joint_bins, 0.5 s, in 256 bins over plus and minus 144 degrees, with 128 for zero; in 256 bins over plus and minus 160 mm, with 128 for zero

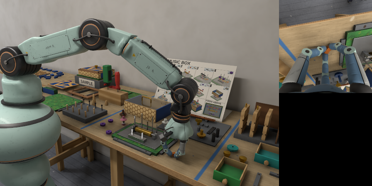R joints 72 66 57 12 60 -130, 218 -609 18, 9 10 -99, 62 78 14, 14, tips 0 -6 145, 18 10 146, -17 9 146. Torso joints 322. Base. Camera -412 -916 466, 76 57 -30, 61 -80 1

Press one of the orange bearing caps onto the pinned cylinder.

128 128 128 128 128 128 0 128 129 127 126 127 127 130 127 127 128 128 128 128
